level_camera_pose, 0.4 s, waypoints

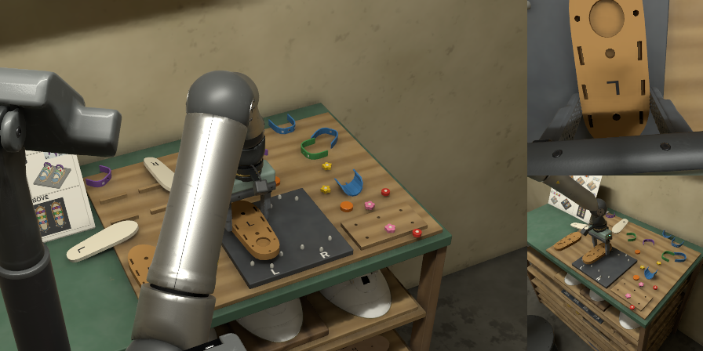R -42 1085 1281, 0 100 0, -90 0 -43, 71. Base. Camera 1141, 0 61 80, 100 1 0
R490771570500600500410500457071 B500500500

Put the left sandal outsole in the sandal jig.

R489772570500600500410500457061
